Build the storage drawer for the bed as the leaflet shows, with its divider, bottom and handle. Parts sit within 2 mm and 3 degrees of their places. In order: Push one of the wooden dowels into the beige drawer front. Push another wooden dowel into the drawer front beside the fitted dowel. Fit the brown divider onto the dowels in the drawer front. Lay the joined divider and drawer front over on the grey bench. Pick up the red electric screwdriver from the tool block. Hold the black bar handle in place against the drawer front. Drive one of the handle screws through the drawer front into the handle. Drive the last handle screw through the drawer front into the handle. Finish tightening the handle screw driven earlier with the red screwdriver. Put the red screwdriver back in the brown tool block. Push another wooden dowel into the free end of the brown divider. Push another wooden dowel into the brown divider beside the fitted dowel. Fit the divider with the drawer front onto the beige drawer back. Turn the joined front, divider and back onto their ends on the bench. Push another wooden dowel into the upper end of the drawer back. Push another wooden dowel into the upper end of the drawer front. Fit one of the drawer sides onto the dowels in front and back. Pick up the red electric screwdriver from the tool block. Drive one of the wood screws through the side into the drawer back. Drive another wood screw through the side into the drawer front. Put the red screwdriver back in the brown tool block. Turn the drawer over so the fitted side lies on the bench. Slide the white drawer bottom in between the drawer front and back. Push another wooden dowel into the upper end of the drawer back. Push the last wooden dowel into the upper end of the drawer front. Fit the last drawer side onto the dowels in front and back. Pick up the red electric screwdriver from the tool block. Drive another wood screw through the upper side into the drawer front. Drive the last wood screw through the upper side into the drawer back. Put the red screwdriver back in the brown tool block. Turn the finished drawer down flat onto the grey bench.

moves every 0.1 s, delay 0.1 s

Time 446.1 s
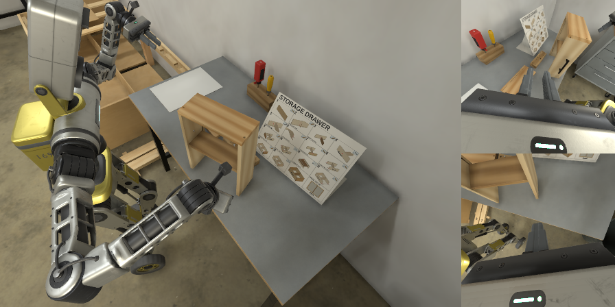C553 R492672338522587544589501455000e420642278 L423647502577546456451500413020e348685516

hold
hold
hold
B501500499
B503500493
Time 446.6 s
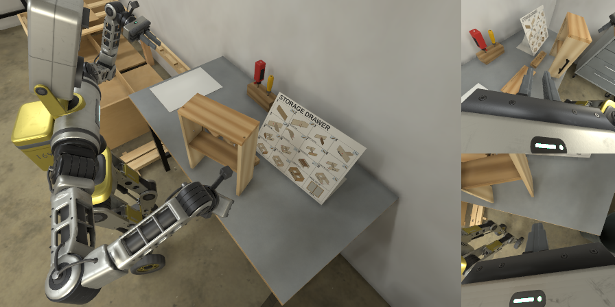C553 R492672337522588542588500453000e420642278 L423647502577546456451500413020e348685516

B506500481
R500501499 B509500466
L501500499 B513499452
L501500499 B516499441
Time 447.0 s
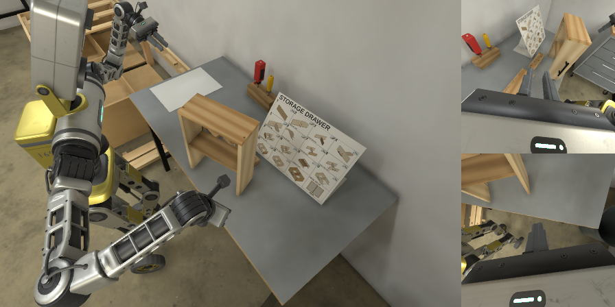C553 R490672327526588540584500446000e413643274 L436647497573546449443500418020e363686518

R500500499 L502500499 B518499433
B520499428
B521499426
B520499426
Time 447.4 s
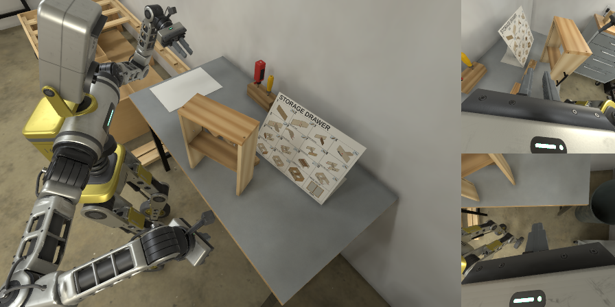C553 R481672303534588534571500429000e394643268 L464647481561546435427500432020e397685517

B519498429
B517498436
B515499445
B512500456
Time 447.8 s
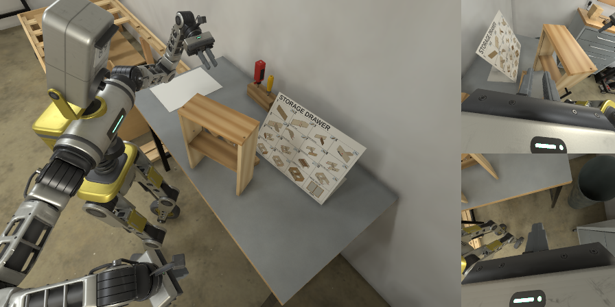C553 R468672283540588527556500417000e376643266 L486647461547546425415500447020e427685510

R500500501 B509500469
L499500501 B505500483
R501500501 L499500502
hold
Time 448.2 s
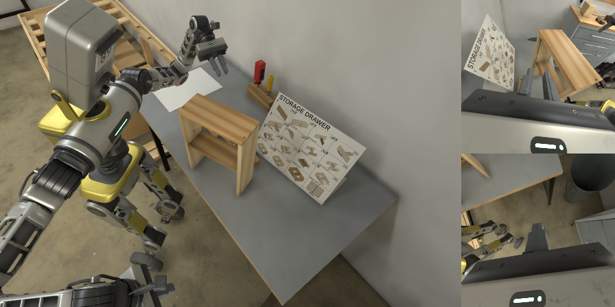C553 R463673278541588524550500414000e371643266 L492647455542546422412500452020e436685506

L499500501
hold
hold
hold
hold
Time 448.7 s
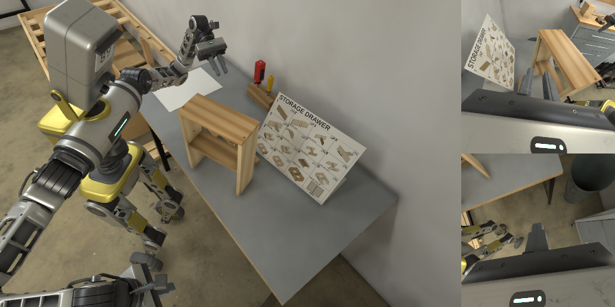C553 R464672279541588524551500414000e371642266 L492647455542546422412500452020e436686506

R500502500 L500502500
R500508500e500508500 L500508500e500508500
R500517500e500517500 L500516500e500516500
R500523500e500522500 L500523500e499523499
R500525500e499522500 L500526500e498525498
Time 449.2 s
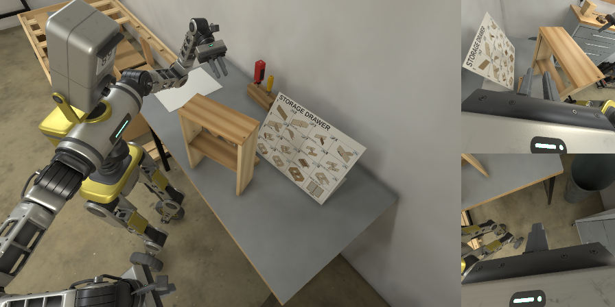C553 R464678278541588524551500414000e371648266 L492652455542546422412500452020e435692506

R500524500e499521500 L500524500e499524499
R500521500e500521500 L500521500e501521500
R500520500e501521500 L500520500e501520500
R500520500e501521500 L500520500e500520500
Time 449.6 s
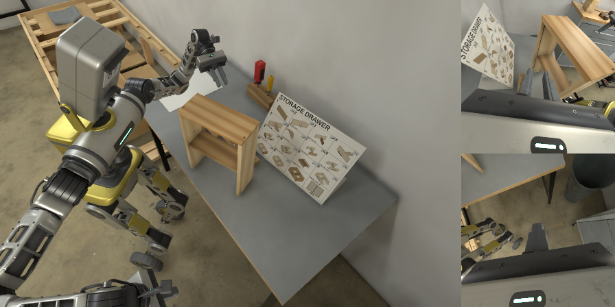C553 R464687279541588524551500414000e371655266 L492661455542546422412500452020e435700505

R500516500e501519500 L500516500e501516502
Re501512500 Le502508503
L500501500
hold
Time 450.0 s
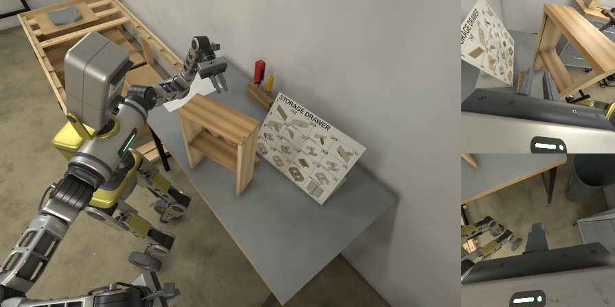C553 R464693279541588524551500414000e371663266 L492667455542546422412500452020e436706506

R500501500
hold
L500501501500499500540
L503503506500496501540
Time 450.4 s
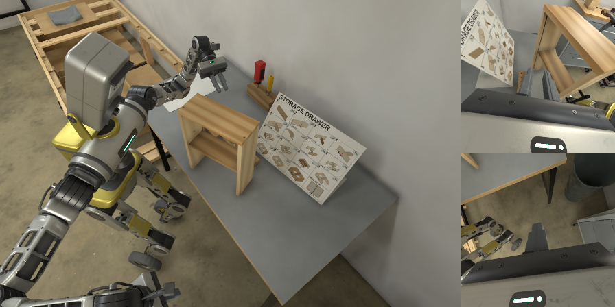C553 R464693279541588524551500414000e371663266 L492667455543546422412500452020e436706506

L508507513500491503540
L515514525499483506519
L521519536499476508500
L524523543500472509500
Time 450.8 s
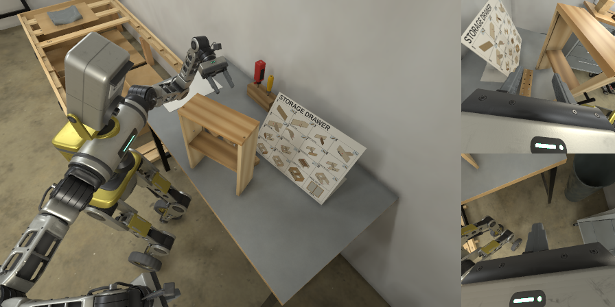C553 R464693278541588524551500414000e371663266 L495670461551547428420496441060e434708506

L525525546500470510500
L525525548500469510500
L525525549501468509500
L524525549502468509500
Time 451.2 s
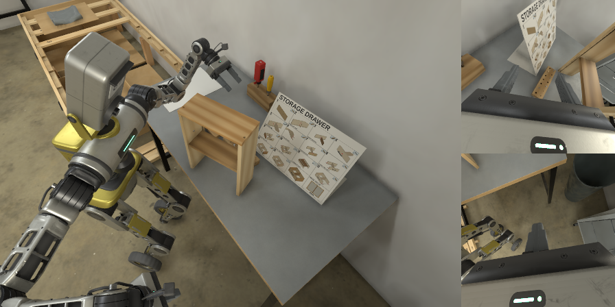C553 R464693279541588524551500414000e371663266 L507682483571557458459485410075e428711506

L524526549502468508500
L524526550503468507500
L523526551504468507500
L523525552505468506500
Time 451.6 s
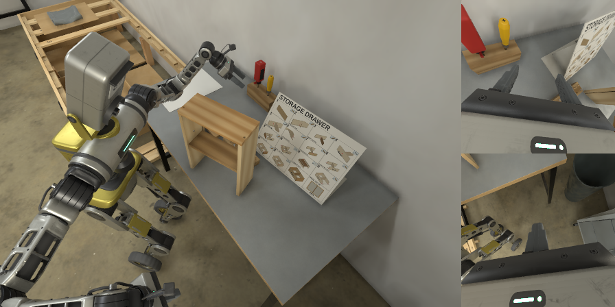C553 R464693279541588524551500414000e371663266 L517693504574567495506486401075e427708508

L522526552506468506500
L521525548507472505500e509481509
L521523542507477503500
L519521531505485502500
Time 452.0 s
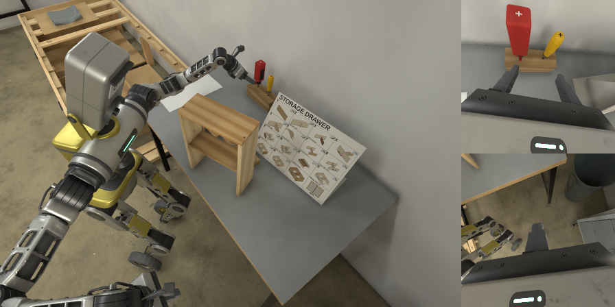C553 R464693279541588524551500414000e371663266 L526704525563571531547496412075e430701511

L516519521503492501500
L512514512
L508509506
L505504502500500499500
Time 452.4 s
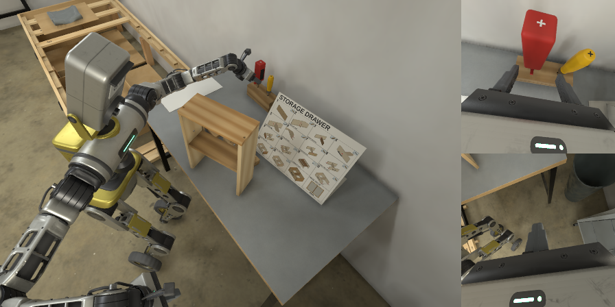C553 R464693279541588524551500414000e371663266 L532711533558571540557500418075e433699511

hold
hold
hold
hold
hold
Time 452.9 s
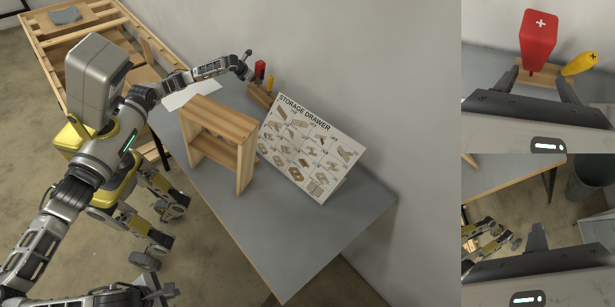C553 R464693279541588524551500414000e371663266 L533712533559570540557500418075e433699511

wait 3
L495495499499499500500
L490490498499497500500
L487490499499496500500
L489493501499496501500
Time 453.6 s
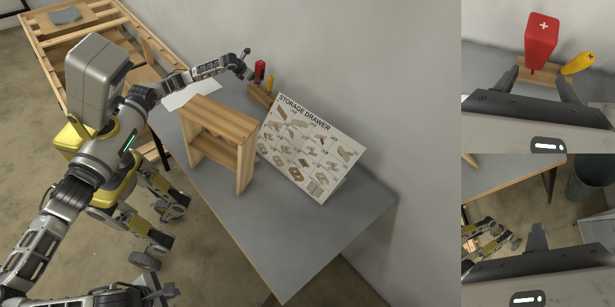C553 R464693279541588524551500414000e371663266 L530709533558571541559499419075e433699511

L497501505
L505508507499499500500
L508510506
L506507504
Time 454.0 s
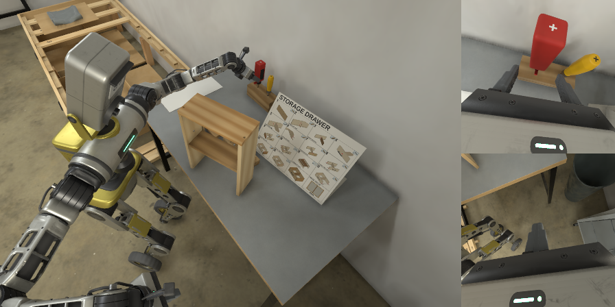C553 R464693279541588524551500414000e371663266 L530711535556572542562498421075e433699511

L503503502
hold
hold
L500500500
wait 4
R501505507500497498540 L502503502
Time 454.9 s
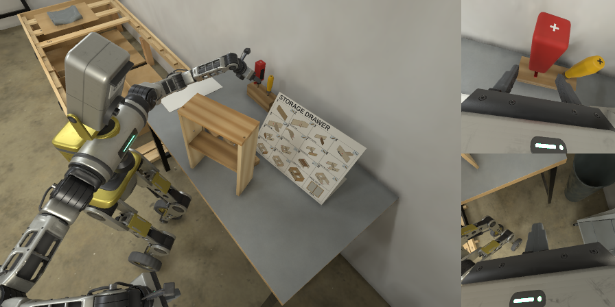C553 R464693279541588524551500414000e371663266 L531712536556571542561498421075e433699511

R502511516500492495540 L504506503
R504519530501486491540 L508509506500501500500
R506524542501481488523 L511512508
R507526551501478485500 L512515509500502500500
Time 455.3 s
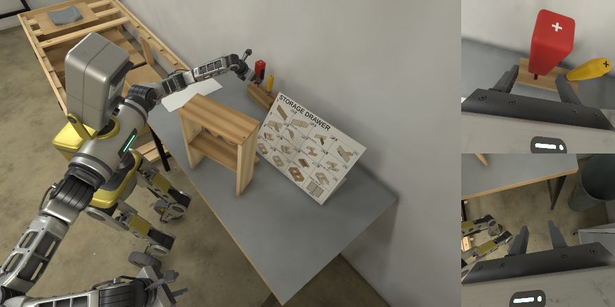C553 R465700290546582533566494425051e369666266 L534715538556572541561498421075e435699510

R507524555501477482500 L512515509e506496500
R506522557500477480500 L509511507500501500500
R506520558499477478500 L506506504500501500460
R507517559499478477500 L503503502500501500460
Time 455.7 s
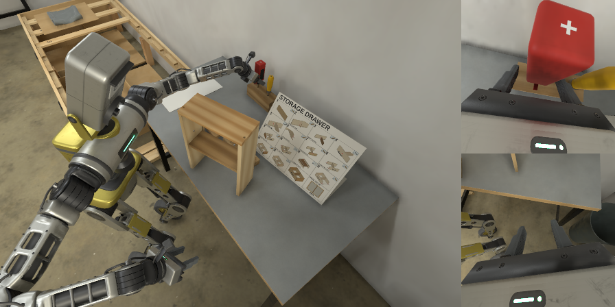C553 R468710314553569550582472450051e370667266 L538720541557572540559498419058e437698510

R507514560499479476500 L501501501500500500460
R507510560498479474500e531498497 L500495500500500500490
R507507561498480472500e538502498 L500488500500500500490
R507503561498482471500e546503501 L500475500500500499490
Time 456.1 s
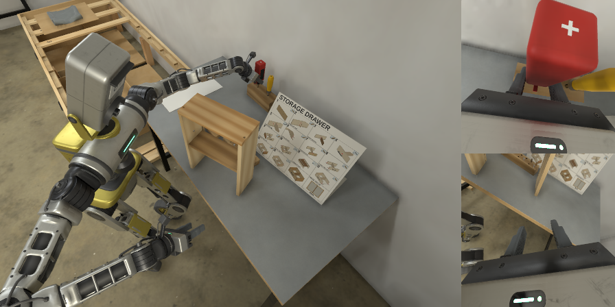C553 R471715340557549565577441477051e383666265 L538719541557572540559498419042e438697510

R507499561498484471500e553503505 L500465500
R506496561497486470500e561498511 L500462500e502489502
R506492561497487469500e563503516 L500464500e506482505
R507489559497489468500e562509523 L500472500
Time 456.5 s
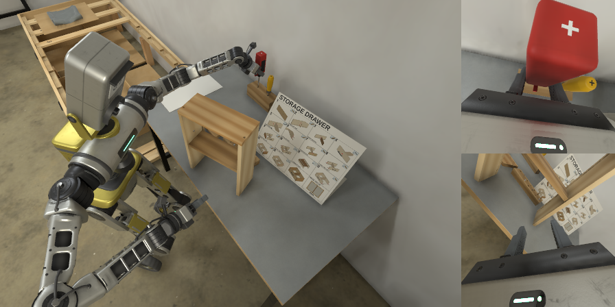C553 R474713366559526577548412493051e407666269 L538704541557572540559498419042e440691512

R506486559498491469500e560510528 L499480500
R506484556498493471500e556508533 L500491500
R508484551498495475500e548508535 L500496500
R510488541499497483500e537506531
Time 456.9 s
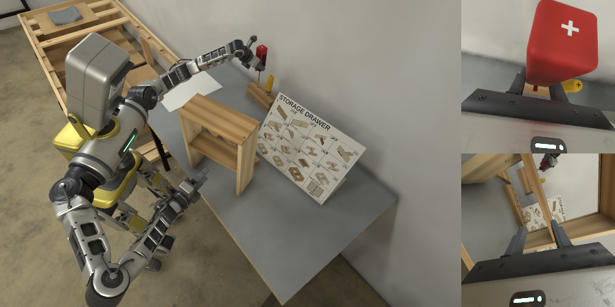C553 R477707389556504583508400500051e431670282 L538699541557572540559498419042e440687513

R511493531500498491500e527504526 L500499499501500500500
R510498520
R507498512500500499500
R503500505 L499499500
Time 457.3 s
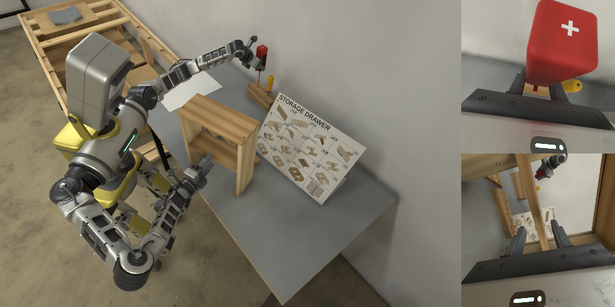C553 R481705399555500583500400500051e439671291 L538699541557572540559498419042e440687513

R501500501
hold
hold
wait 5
R502500503
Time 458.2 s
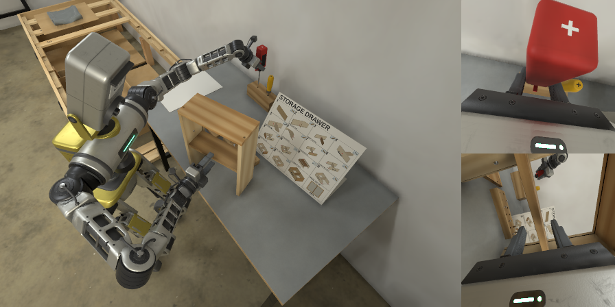C553 R481705400555500583500400500051e439672291 L538699541557572540559498419042e440687513

R505499508
R509499515
R513499520e515497519
R515499523
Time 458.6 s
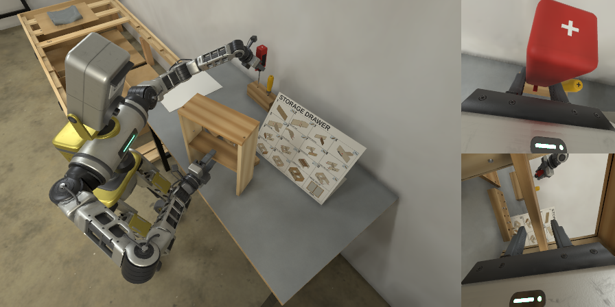C553 R485705405555500583500400500051e444672296 L538699541557572540559498419042e440687513

R514499522
R510500517
R507499510
R503499505
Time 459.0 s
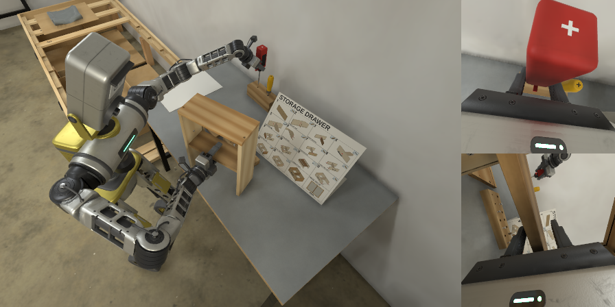C553 R490704413555500583500400500051e447672303 L538699541557572540559498419042e440687513

hold
R500500500
R500500499499500500460
R500500500499500500460
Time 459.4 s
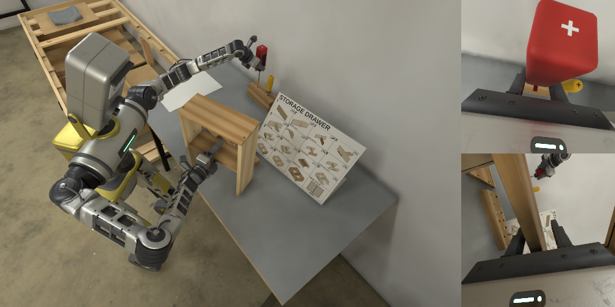C553 R490704413555500583500400500036e448672304 L538699541557572540559498419042e440687513

R500500500500500500464
hold
hold
hold
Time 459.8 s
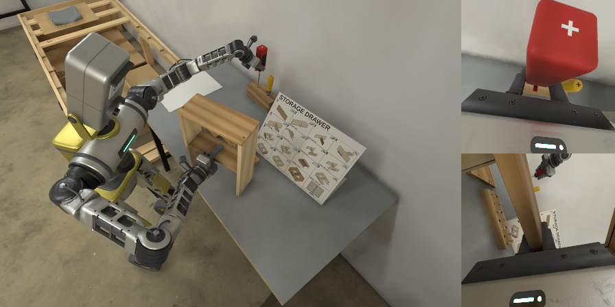C553 R490705413555500583500400500015e448672304 L538699541557572540559498419042e440687513

L496497491500504502500
L492494480499510504500
L486492465499518507500
L480491452498525509500
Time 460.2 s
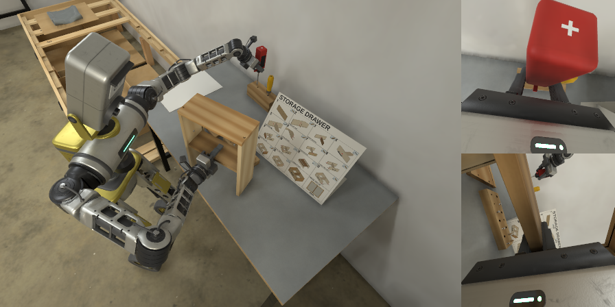C553 R490704413555500583500400500015e448672304 L535698533558575532547501412042e438688513

L476492442498530509500
L474493438498533509500
L473496437498534507500
L472498437497535505500
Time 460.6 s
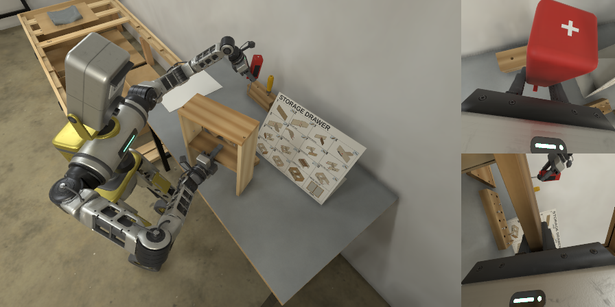C553 R490704413555500583500400500015e448672304 L524695508556583503502502400042e436693513

L472501437496535503500
L472502437496535501500
L473505437496535498500e495515495
L472507437495534497500e491512498
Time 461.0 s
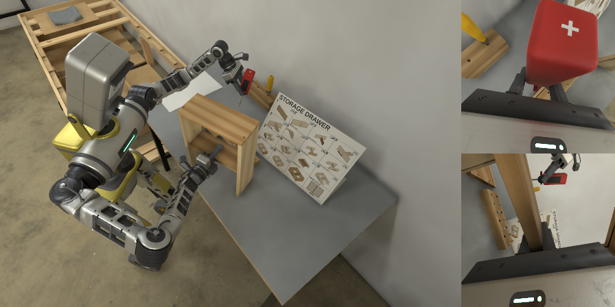C553 R490704413555500583500400500015e448672304 L513696481549583472453498412042e435700510

L472509438494534495500e491516495
L472511439493533493500
L475514444492529492500
L479516452493524493500
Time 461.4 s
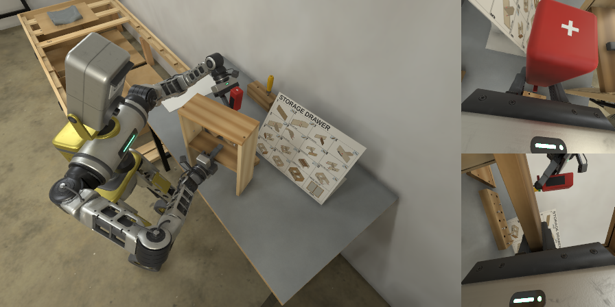C553 R490704413555500583500400500015e448672304 L502701456537575446418498442042e432708506

L486517467495517495500
L493517481497509497500
L499513492498504499500
L501508497
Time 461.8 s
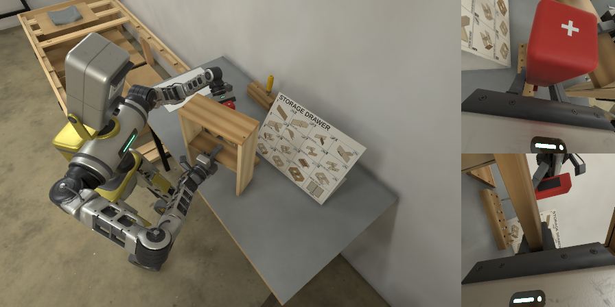C553 R490704413555500583500400500015e448672304 L498708447531571436410500457042e429714503

L501504500
hold
hold
hold
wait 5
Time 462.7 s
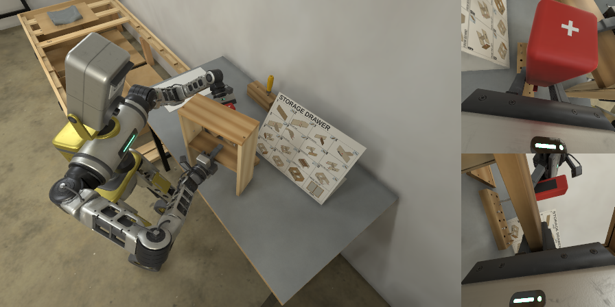C553 R490704413555500583500400500015e448672304 L498709447530571436410500457042e429715502

L501499499
L503500497
L506501495
L509501494
L510502493
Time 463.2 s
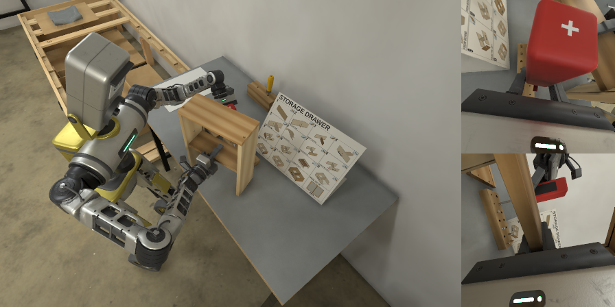C553 R490704413555500583500400500015e448672304 L500710445530571436410500457042e431714502

L509502493
L507502495501499500500
L505502496
L503503498
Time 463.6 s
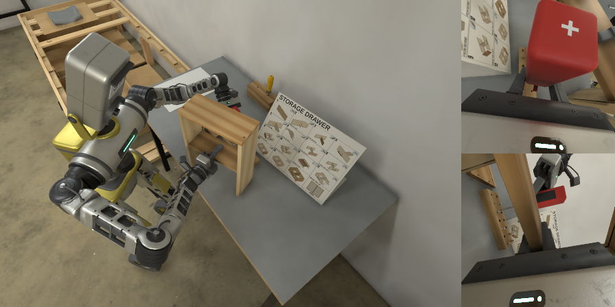C553 R490704413555500583500400500015e448672304 L504711442530572437410500456042e434713502

L501503500
L500504500
L499504500
L499505500
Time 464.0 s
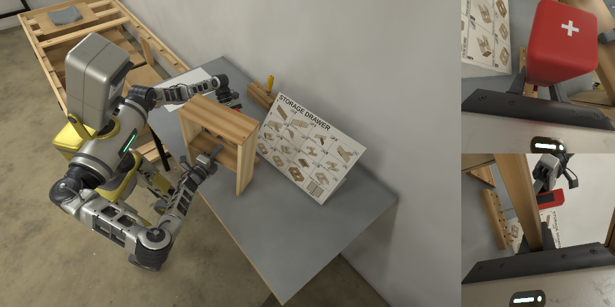C553 R490704413555500583500400500015e448672304 L505712442531571437410501456042e433714502

hold
L499506500
hold
L499504500
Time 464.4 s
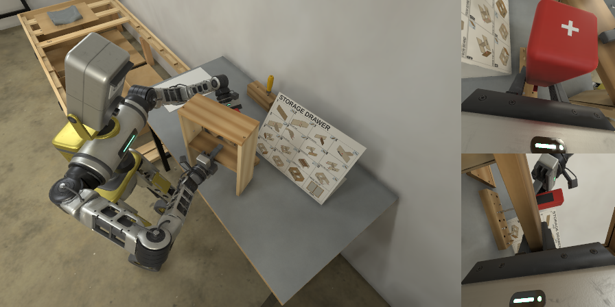C553 R490704413555500583500400500015e448672304 L504712442532571437410501456042e433714502

hold
L499501500
L499497500
L500489500
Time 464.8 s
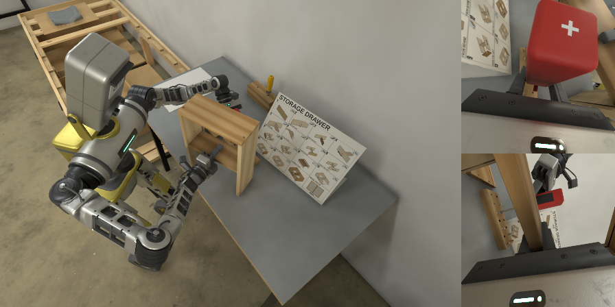C553 R490704413555500583500400500015e448672304 L504712442531571437410500456042e433714502

L500479500
L500471500
L500466499
L500458497500497500500
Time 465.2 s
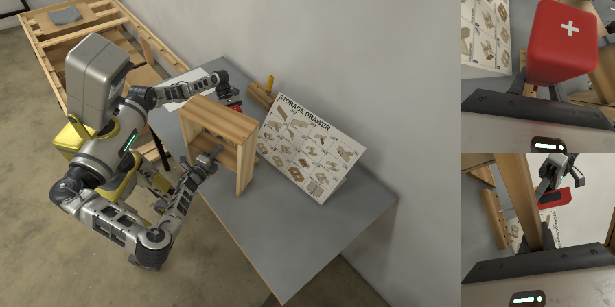C553 R490704413555500583500400500015e448672304 L504703442531572438410500456042e439707504

L500451495501495501500
L499450493501495501500
L499452492501495501500e517454510
L500455493501494500500e514454507
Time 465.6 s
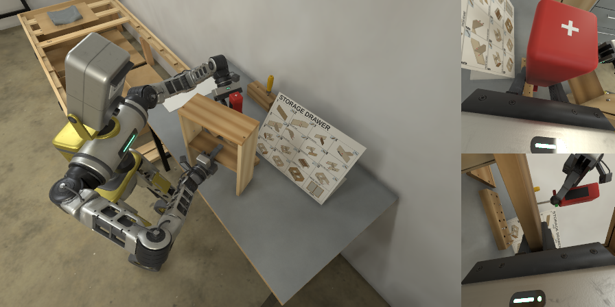C553 R490704413555500583500400500015e448672304 L504684439533574441413500451042e448690508

L500458494501494500500
L500461493501495500500
L500458492501495500500
L500452491501495499500
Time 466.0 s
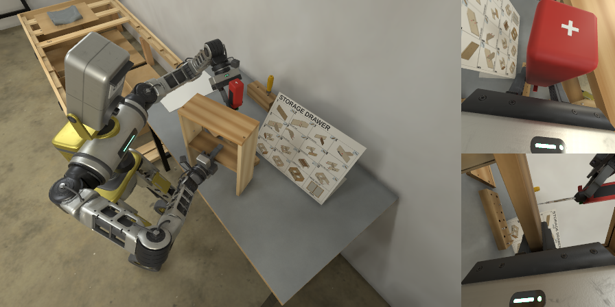C553 R490704413555500583500400500015e448672304 L504667436537576446418500443042e458679504

L500446489501494499500
L500441487502493499500
L499438485502493498500e526451466
L498437484502494497500e511443475
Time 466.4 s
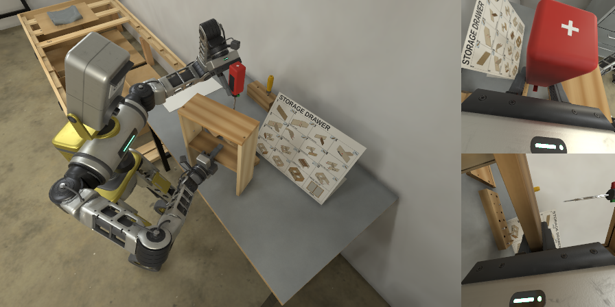C553 R490704413555500583500400500015e448672304 L504644431542577452423502436042e473662489

L498438483502495496500e499438480
L498438480501496495500e493440479
L497440475500499495500e489444477
L496445469500503495500e484448477
